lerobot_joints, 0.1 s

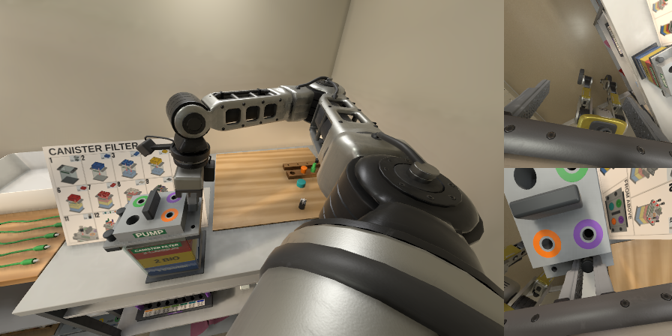R joints 95 64 -89 130 92 -84 20, 356 -203 199, 12 12 -99, 71 -70 0, 17. L joints 148 40 -116 101 134 -98 54, 360 179 417, 0 0 -100, 0 -100 0, 110. Torso joints 470. Base. Head -54 38. Camera 89 -69 506, 46 -64 -61, -81 -59 0
{"right_j1.pos": 95.3, "right_j2.pos": 64.3, "right_j3.pos": -89.0, "right_j4.pos": 129.8, "right_j5.pos": 92.2, "right_j6.pos": -84.0, "right_j7.pos": 20.2, "right_grip.pos": 15, "left_j1.pos": 148.3, "left_j2.pos": 39.9, "left_j3.pos": -115.7, "left_j4.pos": 101.0, "left_j5.pos": 134.3, "left_j6.pos": -97.6, "left_j7.pos": 53.9, "left_grip.pos": 100, "t1.pos": 469.6, "forward.pos": 0.0, "left.pos": 0.0, "turn_left.pos": 0.0, "pan.pos": -54.1, "tilt.pos": 37.9}

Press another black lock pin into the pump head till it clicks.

{"right_j1.pos": 95.4, "right_j2.pos": 64.3, "right_j3.pos": -88.8, "right_j4.pos": 129.9, "right_j5.pos": 92.6, "right_j6.pos": -84.6, "right_j7.pos": 20.4, "right_grip.pos": 25, "left_j1.pos": 148.4, "left_j2.pos": 39.9, "left_j3.pos": -115.7, "left_j4.pos": 100.8, "left_j5.pos": 134.4, "left_j6.pos": -97.8, "left_j7.pos": 53.9, "left_grip.pos": 100, "t1.pos": 468.9, "forward.pos": 0.0, "left.pos": 0.0, "turn_left.pos": 0.0, "pan.pos": -54.0, "tilt.pos": 37.9}
